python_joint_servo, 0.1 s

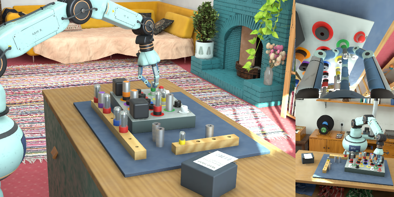R joints -20 58 50 -10 61 49, 673 214 108, 17 -7 -98, 89 -41 18, 15, tips 0 -15 145, 14 8 146, -14 8 146. Torso joints 311. Base. Camera -71 -1504 646, 37 88 -31, 92 -38 1
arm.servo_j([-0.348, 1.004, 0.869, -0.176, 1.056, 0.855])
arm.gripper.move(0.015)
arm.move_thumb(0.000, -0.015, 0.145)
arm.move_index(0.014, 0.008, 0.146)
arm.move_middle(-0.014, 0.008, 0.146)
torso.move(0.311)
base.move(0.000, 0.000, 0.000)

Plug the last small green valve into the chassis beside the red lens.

arm.servo_j([-0.348, 1.008, 0.859, -0.174, 1.064, 0.853])
arm.gripper.move(0.001)
arm.move_thumb(0.000, -0.006, 0.141)
arm.move_index(-0.001, 0.001, 0.139)
arm.move_middle(0.001, 0.002, 0.139)
